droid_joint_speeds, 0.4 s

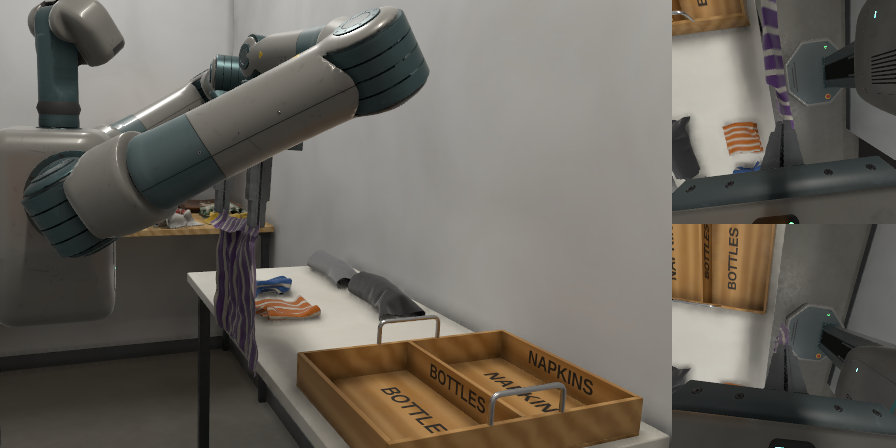R joints 121 35 -83 133 -52 90 9, 346 -125 281, -5 0 -100, -100 0 5, 2. L joints 119 35 -82 133 127 -90 11, 346 119 270, -5 -1 -100, -100 -1 5, 2. Torso joints 606. Base. Camera 49 -1138 445, 39 91 -16, 92 -39 4

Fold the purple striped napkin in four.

[-0.02, 0.02, -0.01, 0.03, -0.03, -0.01, 0.01, 1.00, -0.03, 0.03, -0.01, 0.03, -0.03, 0.01, 0.00, 0.96, 0.000, 0.000, 0.000, 0.000]
